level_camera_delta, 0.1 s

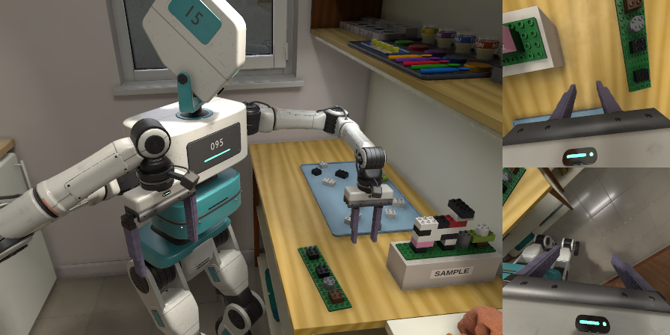R -187 512 628, 0 100 0, -64 0 -77, 128. L 325 710 920, 1 100 -7, -100 0 -8, 50. Base. Camera 775, -1 45 89, 100 2 0

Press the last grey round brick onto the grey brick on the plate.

R500500500500500500500 L536501555505504500500 B500500500
